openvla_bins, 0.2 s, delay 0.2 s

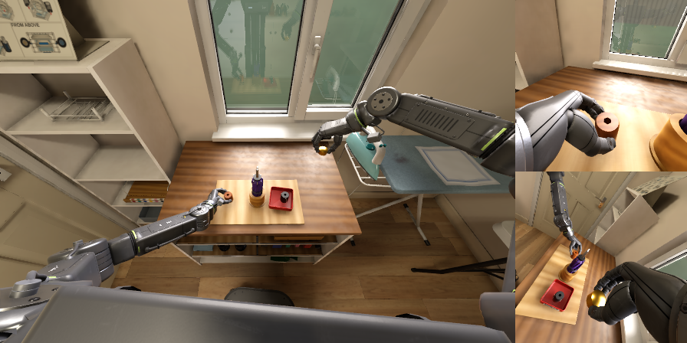R 217 -72 577, -1 61 79, -94 -27 20, 22, tips 12 21 104, 20 55 105, 5 56 105, -8 36 47, -18 35 42. L -138 114 795, 61 15 78, 51 68 -53, 31, tips 12 -16 104, 20 -59 106, 5 -59 105, -8 -34 52, -17 -34 47. Base. Head 5 52. Camera 762, 0 -61 -79

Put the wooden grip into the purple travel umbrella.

128 128 128 128 128 128 21 128 128 128 128 128 128 128 128 128 128 128 128 128 128 128 128 128 127 128 128 128 51 128 128 128 128 128 128 128 128 128 128 128 126 128 128 127 128 128 128 128 128
